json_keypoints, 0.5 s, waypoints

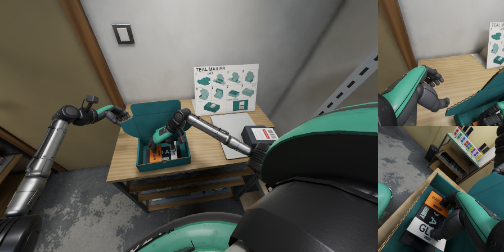R 448 -105 868, 0 -2 -100, 30 95 -1, 71, tips 15 4 125, 21 90 126, 4 90 125, -12 90 122, -27 91 109. L 615 9 972, -18 -58 -79, -96 29 1, 44, tips 15 -17 125, 21 -76 126, 4 -76 125, -13 -77 121, -28 -79 109. Base. Head -29 46. Camera 81 -38 1418, 59 -33 -73, -48 -88 1
{"right": {"points": [448.4, -102.8, 987.7, 434.6, -148.0, 868.3, 462.3, -61.3, 867.0], "thumb": [15.1, 3.8, 124.7], "index": [21.0, 89.6, 125.6], "middle": [4.4, 90.0, 125.1], "ring": [-12.5, 89.6, 122.0], "little": [-27.3, 90.8, 108.7]}, "left": {"points": [637.3, 78.7, 1066.8, 584.5, 17.8, 972.3, 645.7, -0.7, 971.7], "thumb": [15.0, -17.4, 124.5], "index": [21.5, -76.2, 125.6], "middle": [3.9, -76.3, 125.5], "ring": [-12.7, -77.4, 121.3], "little": [-27.7, -78.7, 109.5]}, "base": [0.0, 0.0, 0.000], "head": [-0.498, 0.799]}

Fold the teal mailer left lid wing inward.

{"right": {"points": [449.1, -104.3, 981.4, 434.5, -148.4, 861.9, 461.8, -62.6, 860.9], "thumb": [14.2, 5.8, 124.8], "index": [20.8, 89.9, 125.7], "middle": [3.4, 91.0, 126.1], "ring": [-12.4, 89.8, 122.0], "little": [-28.1, 92.1, 108.6]}, "left": {"points": [599.9, 76.4, 1067.1, 536.4, 26.3, 972.8, 593.1, -3.4, 972.2], "thumb": [15.1, -17.2, 124.5], "ring": [-12.7, -77.5, 121.3], "little": [-27.8, -78.9, 109.5]}, "base": [0.0, 0.0, 0.001]}
